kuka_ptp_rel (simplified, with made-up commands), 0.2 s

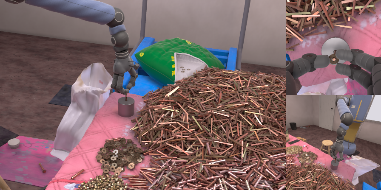R joints 82 -9 -122 33 -59 17 -106, 1010 101 125, 12 5 -99, -40 -91 -9, 9, tips 0 -18 158, 15 13 160, -15 15 160. Torso joints 514. Camera 1452 -1501 1023, -19 85 -48, 97 24 4

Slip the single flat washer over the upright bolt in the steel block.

PTP_REL {A1 -0.20, A2 -0.12, A3 -0.15, A4 -0.37, A5 0.12, A6 0.12, A7 -0.12}
GRIP(0.0)
